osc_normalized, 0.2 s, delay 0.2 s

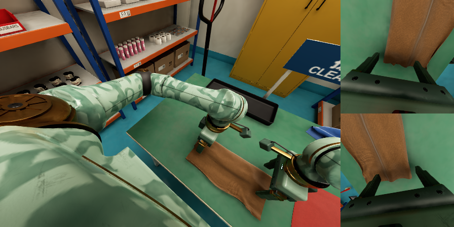R 407 -159 837, 0 0 -100, 100 1 0, 95. L 405 59 836, 0 0 -100, -100 -1 0, 95. Base. Head 40 53. Camera 166 47 1266, 47 39 -80, 64 -77 0

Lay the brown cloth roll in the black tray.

[0.003, 0.001, -0.049, 0.000, 0.000, 0.000, -0.74, 0.003, 0.002, -0.048, 0.000, 0.000, 0.000, -0.73, 0.000, 0.000, 0.000, 0.000, 0.000]
